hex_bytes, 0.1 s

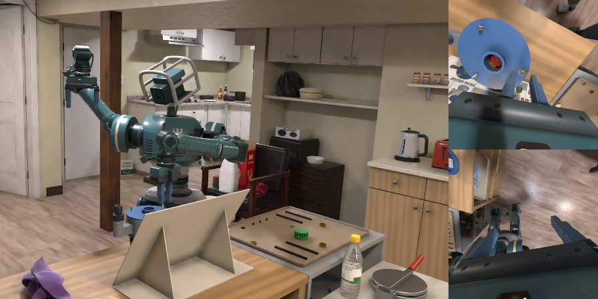R -570 185 1840, 0 100 0, -98 0 20, 110. L -184 462 1504, -1 100 -1, 57 1 82, 27. Base. Camera 652, 1 18 98, 100 -5 0

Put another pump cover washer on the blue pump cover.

8008008008008008000007D18C87B6800800800C02800800800
